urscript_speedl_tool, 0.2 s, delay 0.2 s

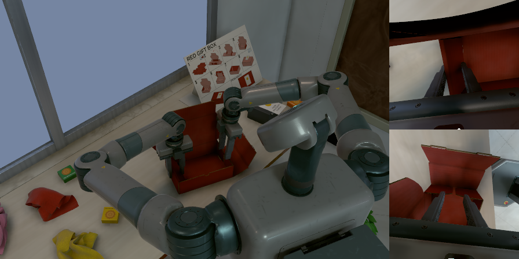R 118 1154 1108, -8 100 -4, 37 -1 -93, 49. L -74 1192 1030, 1 100 0, 93 -1 38, 38. Base. Camera 1233, 0 68 73, 100 0 0

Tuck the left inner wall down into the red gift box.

speedl(in_tool([-0.002, 0.000, 0.000, 0.00, 0.00, 0.00]), a=5) # right
rq_move(156) # right
speedl(in_tool([0.000, -0.025, 0.004, 0.00, -0.02, 0.00]), a=5) # left
rq_move(218) # left
set_base([0.000, 0.000, 0.00])
